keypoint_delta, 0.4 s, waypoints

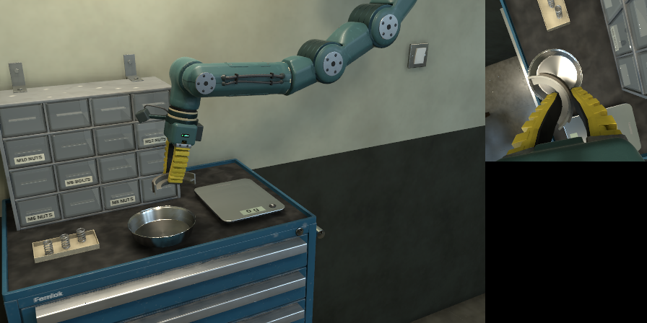R -163 402 975, -20 98 -8, -39 0 92, 16. Base. Camera 529, 0 35 94, 100 1 0

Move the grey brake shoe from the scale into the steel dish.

R484495477493500509502500492 B500500500
